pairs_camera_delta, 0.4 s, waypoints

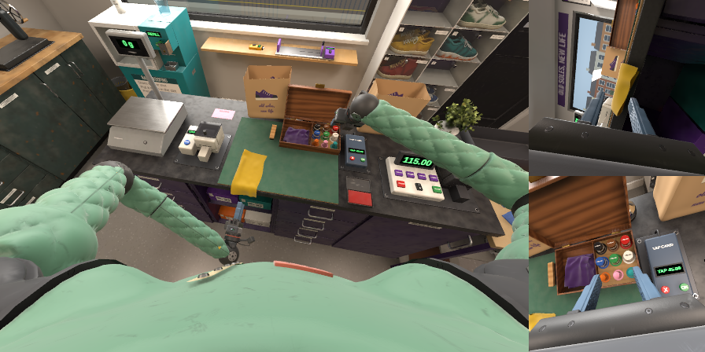R 336 -228 855, 1 1 100, 98 18 -1, 56. L -106 134 869, 21 -93 29, 5 31 95, 43. Base. Head 0 58. Camera 1680, 0 -53 -85

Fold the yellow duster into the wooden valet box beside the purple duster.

R: position x=+34 y=-16 z=+5 rotation rx=+2.9 ry=+5.9 rz=-1.0 grip=+3 | L: position x=+3 y=-8 z=+28 rotation rx=+15.3 ry=+2.8 rz=-1.9
